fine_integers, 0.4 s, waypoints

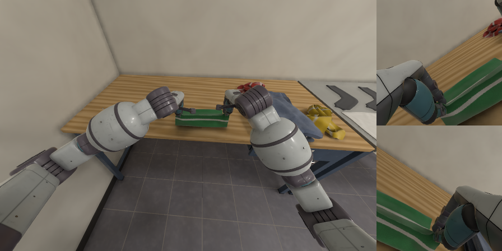R 765 -143 923, 32 0 -95, 95 0 32, 0, tips 19 42 153, 29 55 152, 6 57 153. L 745 99 913, 30 0 -95, -95 0 -30, 0, tips 21 -41 153, 30 -58 153, 7 -55 152. Base. Head 5 45. Camera 236 7 1326, 70 6 -71, 9 -100 0
76494,-14337,92348,20447,20500,3384,0,1855,4192,15283,2912,5467,15206,625,5726,15284,74477,9886,91313,-20543,20522,-3161,0,2072,-4107,15338,2985,-5784,15330,669,-5536,15162,0,0,0,875,7854

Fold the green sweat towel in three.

78857,-14234,92368,21783,21826,919,0,2448,7143,14126,2869,4195,14574,658,5084,14981,76694,10007,91348,-21899,21838,-759,46,2463,-7167,14161,2830,-4087,14508,694,-5075,14905,-7,-3,1,877,7854
